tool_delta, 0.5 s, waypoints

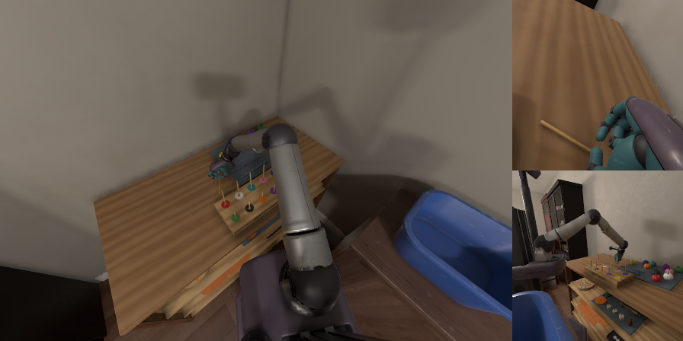R -197 737 555, 1 99 -10, -100 0 -9, 2, tips 18 35 106, 18 59 108, 7 44 74, -10 40 66, -22 39 59. Base. Head -8 50. Camera 759, 0 77 64, 100 0 0

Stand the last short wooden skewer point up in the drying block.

R500500527500500501499t500500500i500500500m500500500r500500499l500500500 B500500500
